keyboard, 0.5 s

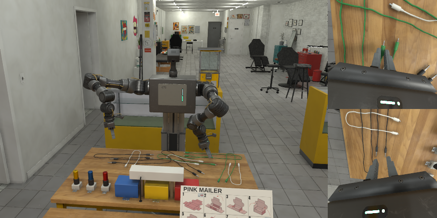R -348 738 1745, 13 99 3, 25 0 -97, 24. L 331 895 1762, 39 91 -12, -26 -1 -97, 11. Base. Camera 943, 0 30 96, 100 0 0

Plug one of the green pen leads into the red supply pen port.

L> a96 r64 w8 k1 q13 j4 x11
